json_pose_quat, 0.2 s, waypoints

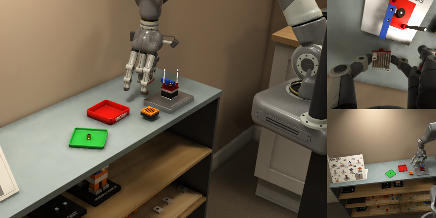R 542 242 62, -1 2 -100, -44 90 2, 39, tips 0 -33 176, 30 94 177, 0 30 178, -30 95 176. Camera -645 1317 757, 64 -63 -45, -68 -73 6
{"arm": {"position": [0.542, 0.242, 0.062], "rotation": [0.002, 0.224, -0.974, -0.012], "gripper": 0.039, "thumb": [0.000, -0.033, 0.176], "index": [0.030, 0.094, 0.177], "middle": [0.000, 0.030, 0.178], "ring": [-0.030, 0.095, 0.176]}}

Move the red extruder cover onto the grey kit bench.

{"arm": {"position": [0.541, 0.243, 0.041], "rotation": [0.001, 0.225, -0.974, -0.010], "gripper": 0.024, "thumb": [0.000, -0.028, 0.174], "middle": [0.000, 0.021, 0.176], "ring": [-0.030, 0.094, 0.177]}}
